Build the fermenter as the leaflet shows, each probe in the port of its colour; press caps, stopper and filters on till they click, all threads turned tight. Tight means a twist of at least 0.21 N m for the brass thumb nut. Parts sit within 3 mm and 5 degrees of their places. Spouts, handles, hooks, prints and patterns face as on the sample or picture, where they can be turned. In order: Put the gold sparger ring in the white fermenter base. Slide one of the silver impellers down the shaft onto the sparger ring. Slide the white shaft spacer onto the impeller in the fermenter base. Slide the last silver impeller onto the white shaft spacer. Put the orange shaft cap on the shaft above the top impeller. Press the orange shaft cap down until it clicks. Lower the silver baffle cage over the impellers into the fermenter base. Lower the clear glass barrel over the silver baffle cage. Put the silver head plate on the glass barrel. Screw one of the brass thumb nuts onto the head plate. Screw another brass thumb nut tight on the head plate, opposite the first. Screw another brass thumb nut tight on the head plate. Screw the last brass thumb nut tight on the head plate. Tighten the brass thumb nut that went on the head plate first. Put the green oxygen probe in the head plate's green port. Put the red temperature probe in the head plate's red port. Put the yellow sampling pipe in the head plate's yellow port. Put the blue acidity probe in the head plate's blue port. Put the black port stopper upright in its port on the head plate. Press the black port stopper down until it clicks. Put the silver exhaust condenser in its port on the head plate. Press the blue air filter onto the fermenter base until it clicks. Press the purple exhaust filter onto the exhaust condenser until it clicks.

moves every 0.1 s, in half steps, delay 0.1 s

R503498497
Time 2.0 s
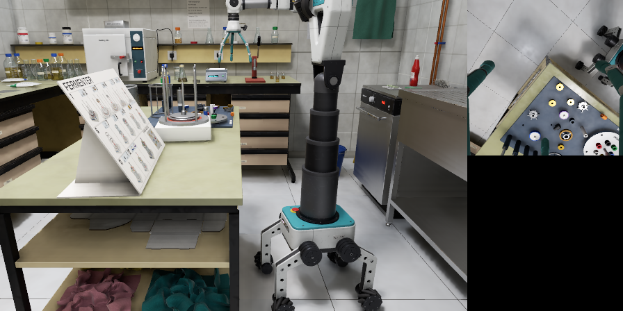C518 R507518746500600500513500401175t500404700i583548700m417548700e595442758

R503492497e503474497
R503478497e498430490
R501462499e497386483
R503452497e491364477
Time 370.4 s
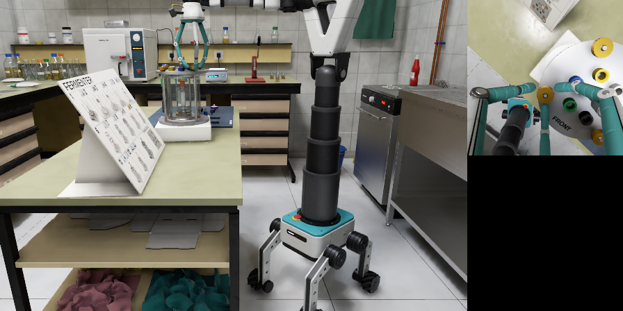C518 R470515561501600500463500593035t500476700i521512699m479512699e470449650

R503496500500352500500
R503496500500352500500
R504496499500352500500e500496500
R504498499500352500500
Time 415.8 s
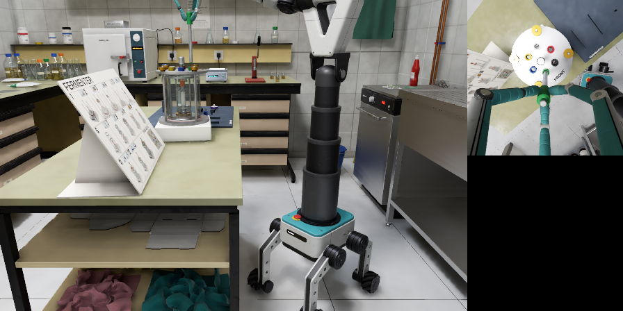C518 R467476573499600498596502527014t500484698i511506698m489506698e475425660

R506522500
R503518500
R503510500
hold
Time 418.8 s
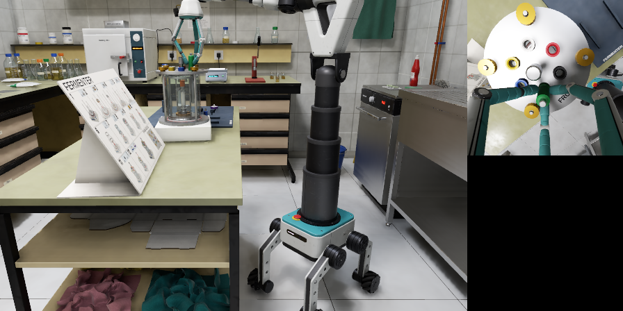C518 R467512573499600498596502527019t500481698i513507698m487507698e472439663

hold
R503484500
R503466500t500499500i502501500m499500500
R503436503
R499412513t500500499
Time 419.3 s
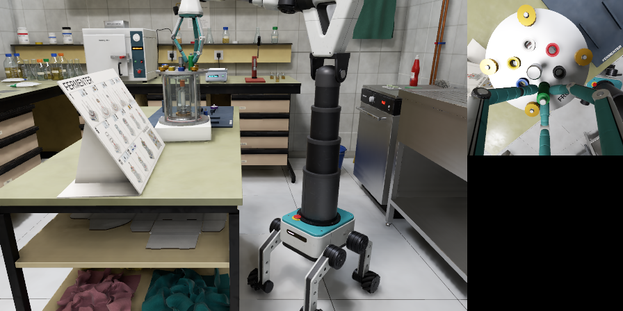C518 R467509573499600498596502527020t500480698i514507698m487507698e472439663

R485412547500502500500t500502500
R470430585501506499500t500501500i502501500m497502500
R456464622501508499500t500498502i504502501m496503501e530504613
R450492641501510499500t500497501i504503501m495504501
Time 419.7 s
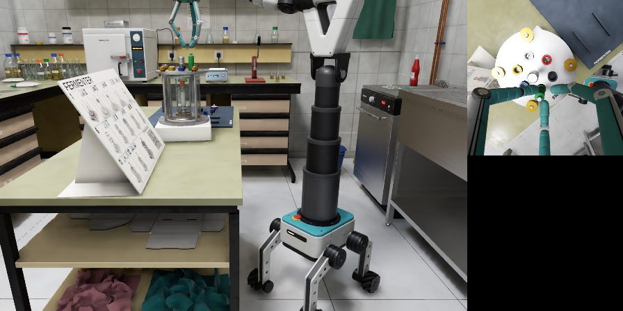C518 R464497581499600498597502526022t500481698i515508698m485508698e474435669

R448516648501510499500t500497501m497503501
R448526648501510499500i502502501m498502501
R448532648503510500500t500499501
R447534646501510501500
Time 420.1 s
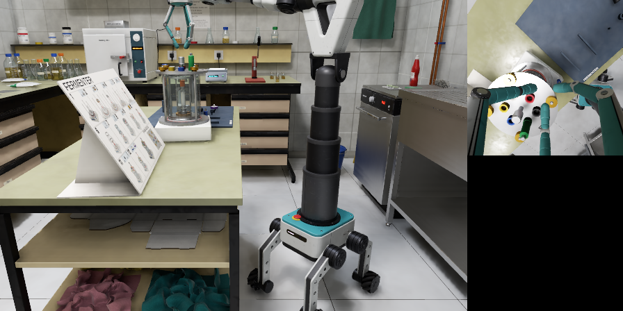C518 R455499605500600498598501520031t500478699i519511699m481511699e481439688

R447534646501510501500t500499500
R447536646501510501500
R448536648503510500500
R448536648503510500500
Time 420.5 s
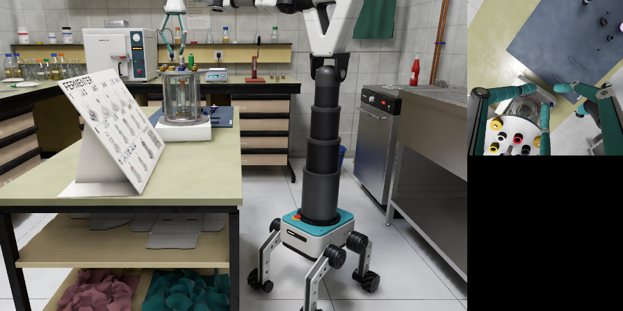C518 R446505629499600498599501515032t500477699i520511699m480511699e490445705

R447534646503510500500
R447534646501510501500
R447534646501510501500
R448536648501510501500
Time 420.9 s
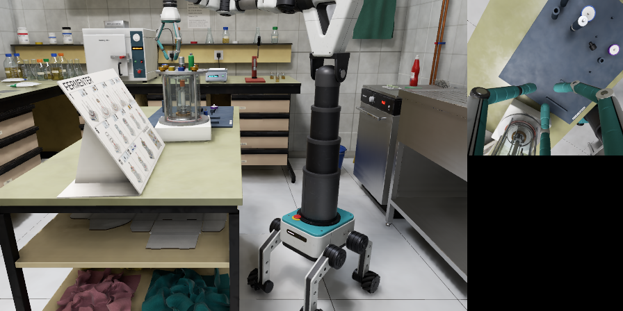C518 R437511653500600499600500509033t500477699i520511699m480511699e500449715

R448538648501510499500
R447538646503510500500
R448540645501510501500
R450540644501510501500
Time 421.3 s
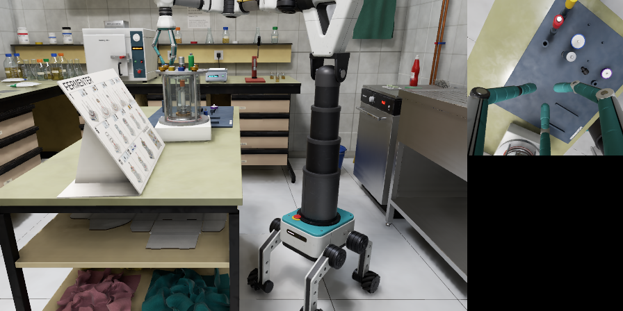C518 R428518677501600499600499504033t500477699i519511699m480511699e506451721

R454538634501508501500
R459536619501508501500
R469530590
R481524560501504501500
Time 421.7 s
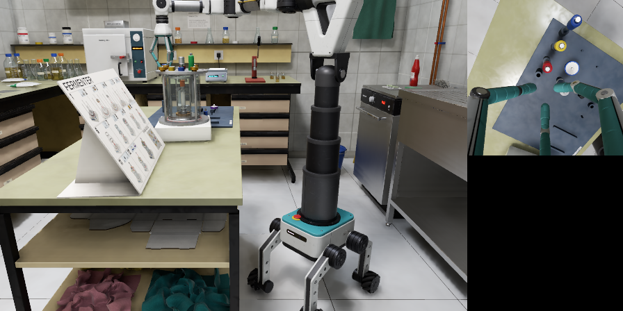C518 R421525699501600499600499499033t500477699i520511699m480511699e508451722

R492512528
R499504510
R501498501
R503496500501500501500
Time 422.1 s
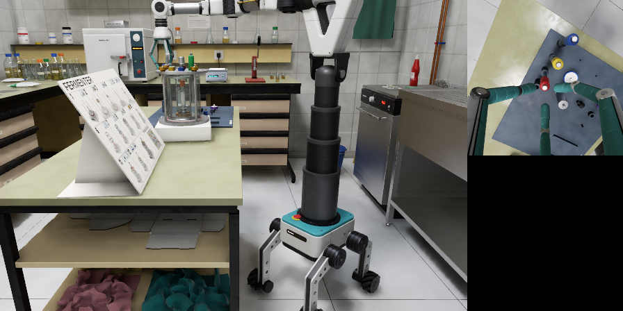C518 R418527705500600499600500498033t500477699i519511699m480511699e507451722

R504496499
hold
R504502499
R504514499
R504530499500498500500
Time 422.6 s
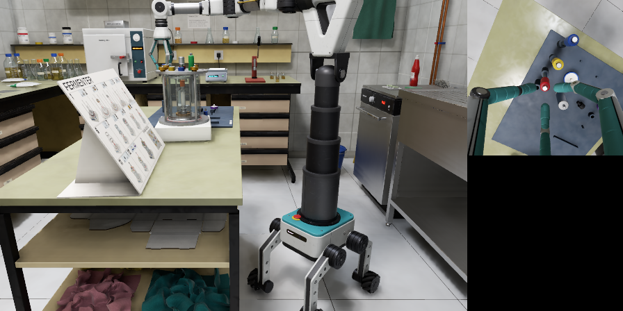C518 R418528705500600500600500498033t500477699i519511699m480511699e507451722

R503544497
R501552499
R504556499
R503548500
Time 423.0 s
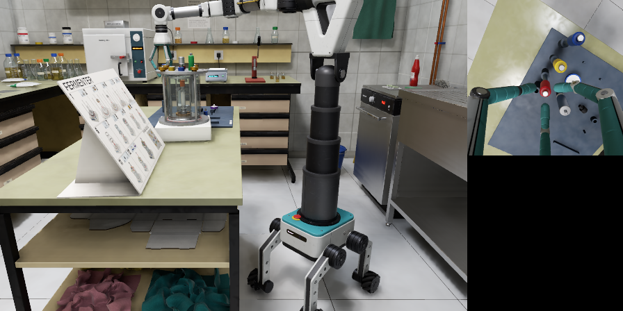C518 R418535704500600500600500498033t500477699i519511699m480511699e507451722

R506538500
R503522500
hold
hold
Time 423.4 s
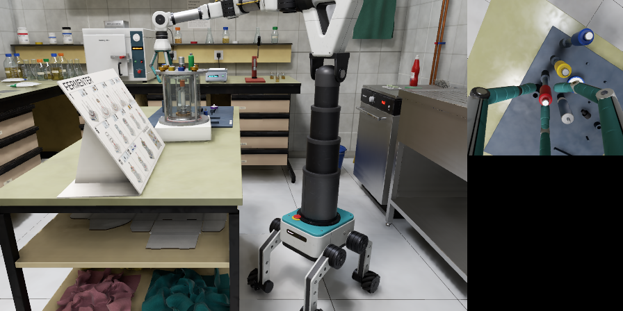C518 R418541705500600500600500499033t500477699i520511699m480511699e506452721

hold
Rt500505500i495497500m505497500
Rt500510500i491495500m509495500
Rt500503500i496497499m504497499
Rt500509497i488493496m512493496
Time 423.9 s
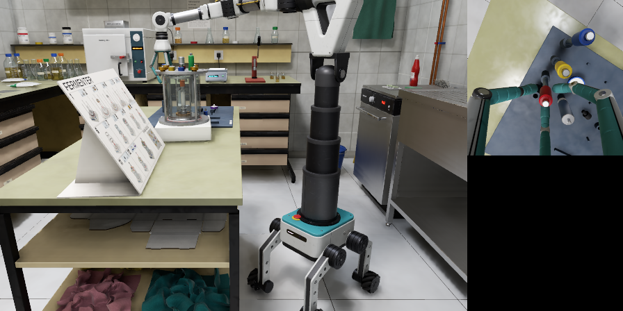C518 R418542705500600500600500498023t500482699i515509699m485509699e506452721

Rt500515495i480489492m520489492
Rt500519493i477487490m523487490
hold
Rt500517494m521486490
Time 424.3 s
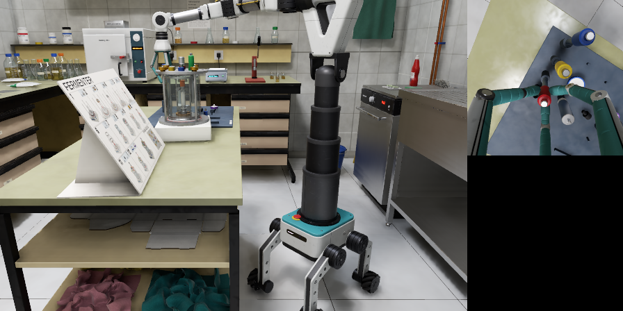C518 R418542705500600500600500498014t500486698i511507698m489507698e506452721

hold
Ri479486490
hold
hold
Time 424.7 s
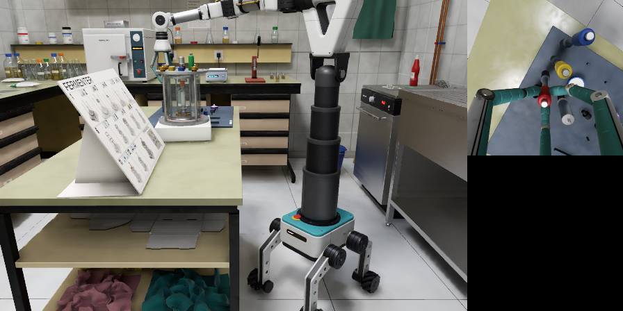C518 R418542705500600500600500498014t500486698i511507698m489507698e506452721

R504482499
R504466499
R504438499
R506416500
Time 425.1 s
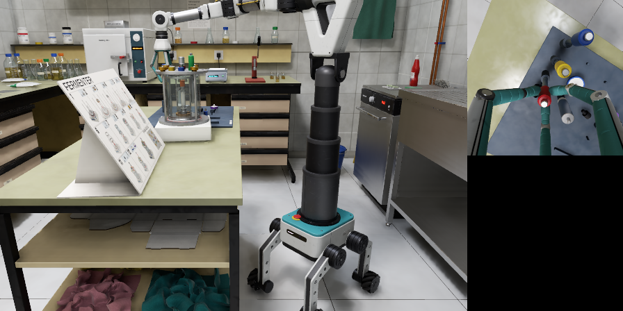C518 R418540705500600500600500498014t500486698i511507698m489507698e506452721

R506400500
R506398494
R514408472500498500500
R522420443500496500500
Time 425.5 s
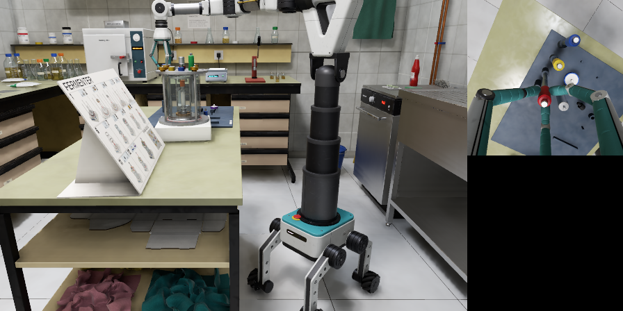C518 R418526705500600500600500498014t500486698i511507698m489507698e507451722

R534426408500492500500
R545428379500490500500
R552428361500490500500
R553430354499490499500
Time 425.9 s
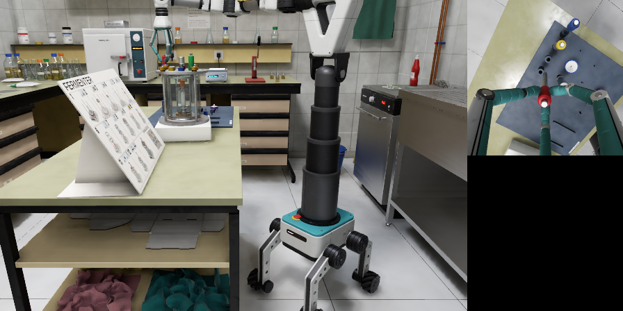C518 R422514693499600500600501502014t500486698i511507698m489507698e507450722

R553430351499488499500
R554432352499488499500m521485490
R556432351499488499500
R556432351499488499500
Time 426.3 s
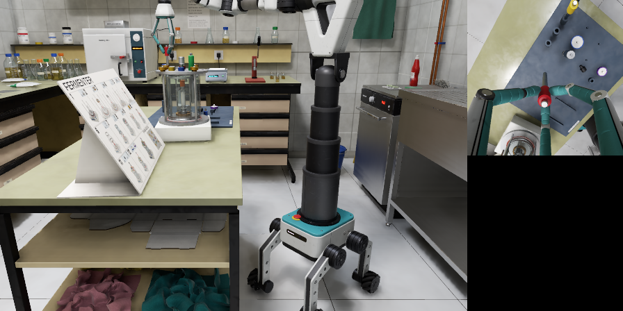C518 R430503669499600499600501508014t500486698i511507698m489507698e503449718

R554432349499488499500
R553434351499488499500
R554436349499488499500e445472427
R556436351499488499500e444462420
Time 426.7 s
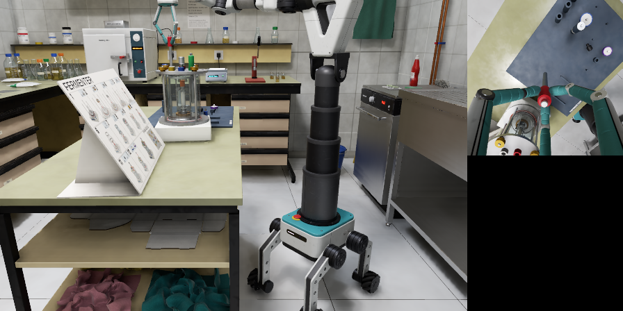C518 R438493644500600499599500515014t500486698i511507698m489507698e494447709

R556434351500488500500
R556436351500488500500
R556438351500488500500
R554440349497488500500
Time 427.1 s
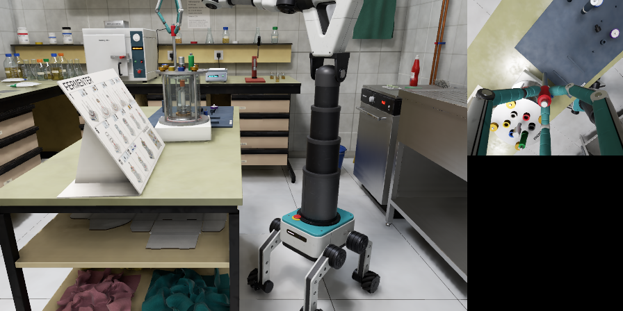C518 R446483620500600499598500521014t500486698i511507698m489507698e484441695

R552446358497490500500e463460397
R549454372497490500500e475454408
R540470402e483462428
R527482432500494500500t500516495m521484490e489480451
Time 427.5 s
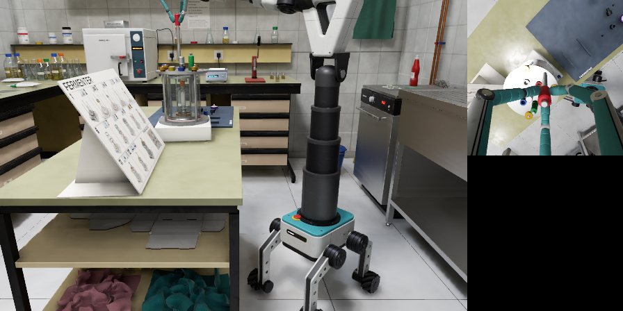C518 R454474596500600499596500527014t500486698i511507698m489507698e477434677

R516494463e495490476
R508498486e498500493
R506498497497500500500
R504496501
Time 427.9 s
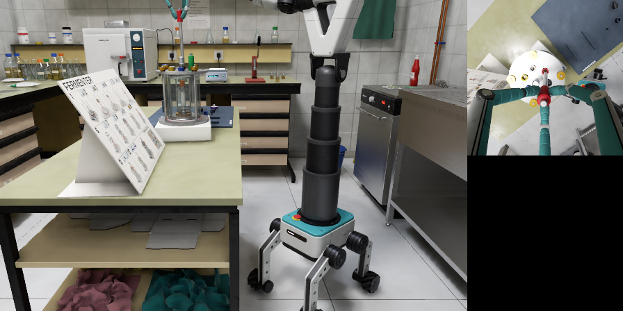C518 R457473587500600499595500530014t500485699i511506698m489506698e475431670

hold
hold
hold
hold
hold
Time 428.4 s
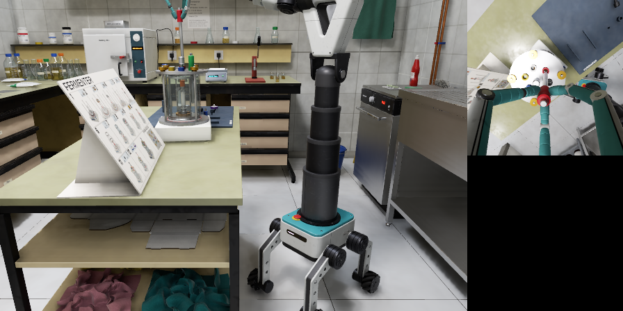C518 R457473588501600498595500530014t500485699i511506698m489506698e475431670

R504498501t500517494i480486491
hold
hold
R506506500501500501500
R506516500501500504500
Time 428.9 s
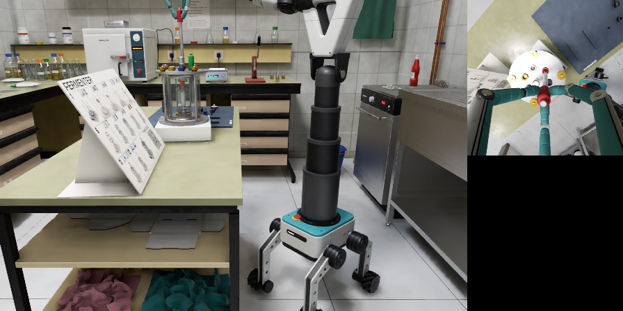C518 R457473588500600497595500530014t500485699i511506698m489506698e475431670

R506524500
R504528499
R504526499
R504524499
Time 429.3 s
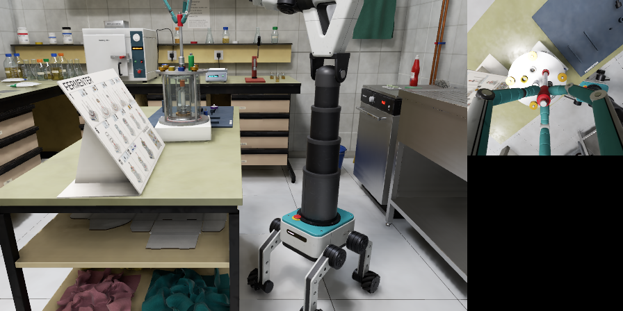C518 R457477588499600498595502530014t500485699i511506698m489506698e475433671

R504520499
R506516500
R504510501
hold
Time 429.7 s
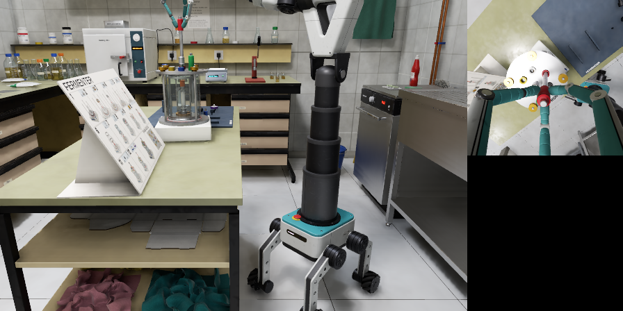C518 R457480588499600498595502530014t500485698i511506698m489506698e475434672

hold
hold
R503516500t500521492i477484488m524483487
R503530500t500524490i472481485m529480484
R503550500t500525490i471481485
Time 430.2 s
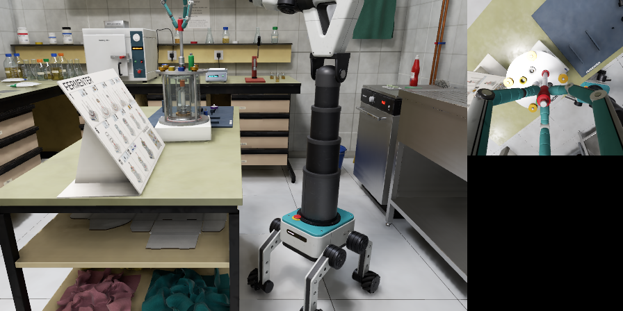C518 R457481588499600498595502530014t500485698i511506698m489506698e475435672

R503566500
R501578501m529480484
R501584501
R501586501
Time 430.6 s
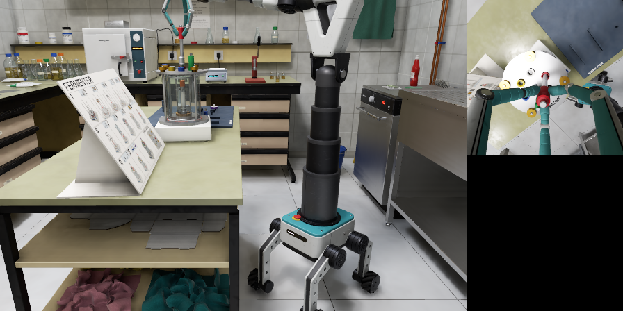C518 R457489588498600498595502530013t500485698i510505698m489506698e475438673

R503586500
R503584500e502524513
R503578500
R503564500
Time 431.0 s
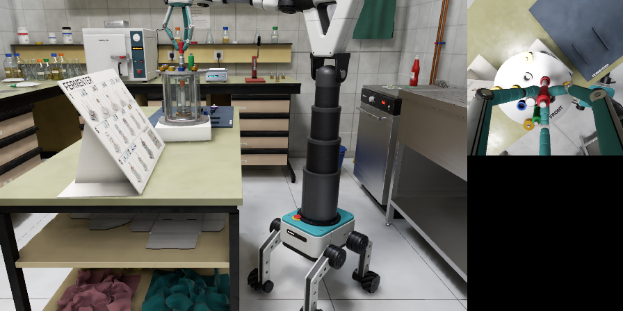C518 R457502588499600498595502530013t500485698i510505698m489506698e475442675

R504550501
R504538501
R503532500
hold
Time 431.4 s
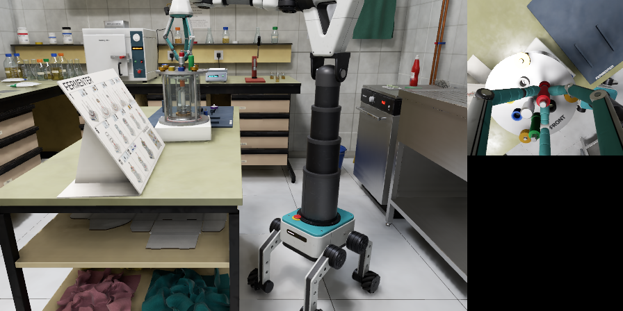C518 R457510588499600498595502530013t500485698i510505698m489506698e475445676

hold
R503508500m529479484
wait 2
R503504500
R503500500t500519493i479485490m522483489
Rt500506498i493495497m508494497
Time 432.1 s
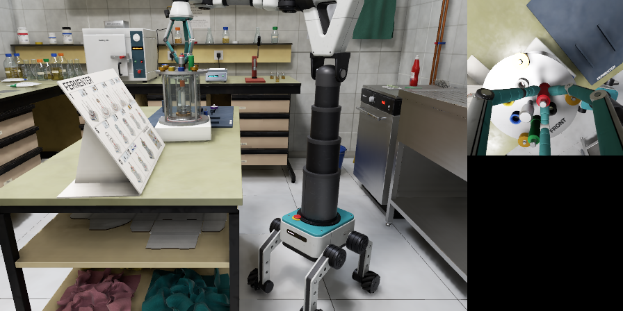C518 R457512588499600498595502530013t500485698i510505698m489506698e475445676

R503500500t500499500i501500500m499500500
Rt500499500i501501500m499501500
Rt500499500i501501500m499501500
Rt500498500i501501500m499501500
Ri502501500m499500500
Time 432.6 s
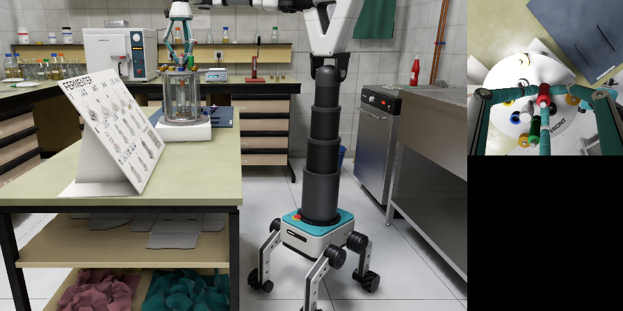C518 R457512588499600498595502530018t500483698i513507698m487508698e475445676

Rm499500500
Rt500501500i501500500
hold
Rt500499500i502502500m497502500
Rt500498501i503502501m496502501
Rt500497501i503503501m497502501
Rm498501501
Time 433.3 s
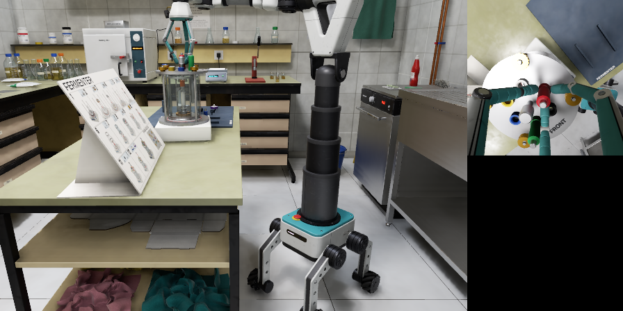C518 R457512588499600498595502530024t500481698i516509698m484509699e475445676

Rm499501500
R503490500i501500500m499501500
R503478500
R503454500t500498500i502501500m498501500
R504430499
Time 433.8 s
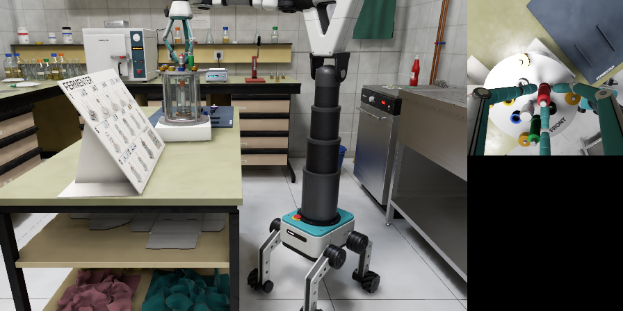C518 R457510588499600498595502530029t500479699i518510699m482511699e475445676

R500422514
R492434543500504500500
R480462581500506500500
R468488616500510500500
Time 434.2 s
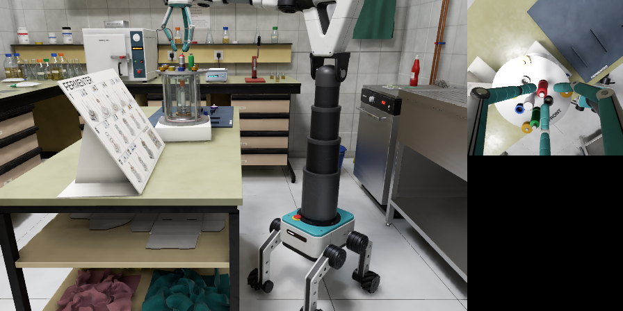C518 R456500591499600498596502529033t500477699i519511699m480511699e476442677

R461508641501510499500
R457518651501512499500
R458524652501510499500
R457524651500512500500
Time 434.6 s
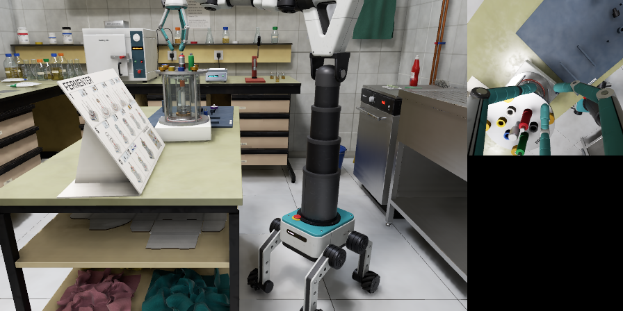C518 R449501613499600498597501523033t500477699i519511699m480511699e482444693

R457526651501512501500
R457526651501512501500
R457526651503510500500
R458526652503510500500
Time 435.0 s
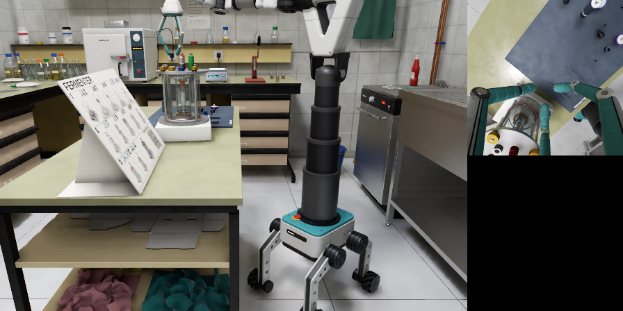C518 R442506638499600498599501517033t500477699i519511699m480511699e493448709

R458528652503512500500
R458528652501512501500
R457530651500512500500e547512543
R457530651500512500500
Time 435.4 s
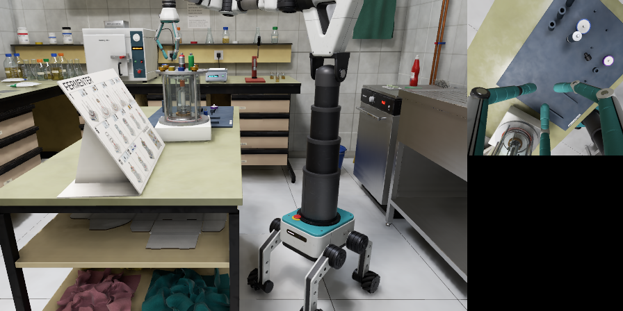C518 R435511663500600499599500511033t500477699i519511699m480511699e503449719

R457532651503512500500
R458532649503512500500
R458534649501510501500
R458536649501510501500
